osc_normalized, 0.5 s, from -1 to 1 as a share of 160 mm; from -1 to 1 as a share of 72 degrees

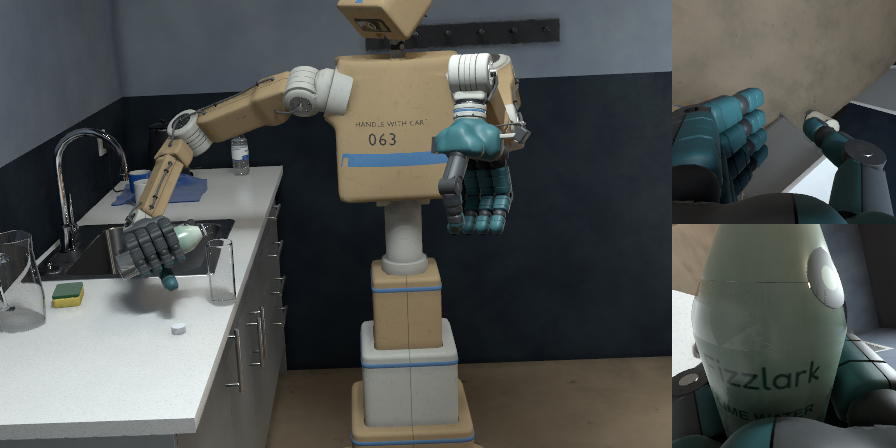R 411 -569 156, 93 36 -1, 11 -26 96, 10, tips 0 -65 180, 43 -28 143, 14 -28 143, -14 -28 143, -43 -28 143. L 761 76 320, 35 -8 -93, 78 -53 34, 49, tips 0 39 180, 43 -35 184, 14 -35 184, -14 -35 184, -43 -35 184. Camera 2326 -108 772, -96 -3 -28, -2 100 -5

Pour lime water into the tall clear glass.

[-0.002, -0.003, 0.075, -0.098, -0.041, -0.001, 1.00, 0.000, 0.000, 0.000, 0.000, 0.000, 0.000, 0.000, 0.000, 0.000, 0.000, 0.000, 0.000, 0.000, 0.000, 0.000, 0.000, 0.000, 0.000, 0.000, 0.000, 0.000, 0.38, 0.000, 0.000, 0.000, 0.000, 0.000, 0.000, 0.000, 0.000, 0.000, 0.000, 0.000, 0.000, 0.000, 0.000, 0.000]
